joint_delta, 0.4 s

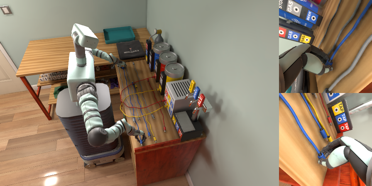R joints 24 99 -65 135 19 -66 104, 345 -417 15, 6 -32 -94, 100 1 6, 10, tips 13 28 104, 20 51 106, 6 51 105. L joints -18 69 -5 131 33 -68 62, 353 423 15, 7 31 -95, -100 2 -7, 10, tips 13 -29 105, 19 -53 106, 6 -51 105. Torso joints 236. Base. Camera 212 -991 1114, 15 68 -72, 97 -22 -1

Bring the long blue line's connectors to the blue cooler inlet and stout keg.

R599549553529691492402490t502516494i498488496m499491496 L516596584551652430541490t501483494i499510497m499510496 B500500500
